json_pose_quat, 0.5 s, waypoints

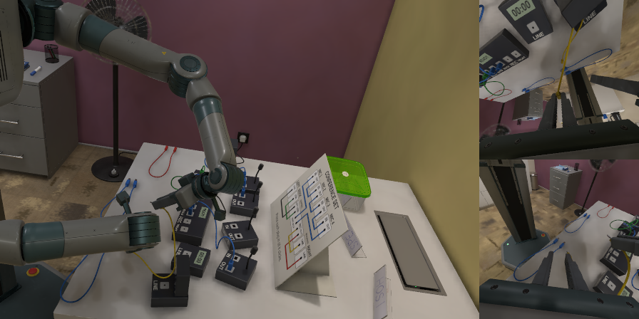R 496 82 166, -63 37 -68, 50 86 1, 30. L 530 211 218, -75 -1 -66, 0 -100 2, 11. Base. Camera 1088 -549 949, -35 79 -51, 86 48 15
{"right": {"position": [0.496, 0.082, 0.166], "rotation": [0.384, -0.238, -0.886, -0.108], "gripper": 0.030}, "left": {"position": [0.530, 0.211, 0.218], "rotation": [0.008, 0.912, -0.001, -0.410], "gripper": 0.011}, "base": [0.000, 0.000, 0.000]}

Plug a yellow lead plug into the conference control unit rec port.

{"right": {"position": [0.496, 0.080, 0.166], "rotation": [0.384, -0.238, -0.886, -0.109]}, "left": {"position": [0.530, 0.209, 0.218], "rotation": [0.007, 0.912, -0.001, -0.410], "gripper": 0.000}, "base": [0.001, 0.006, 0.092]}
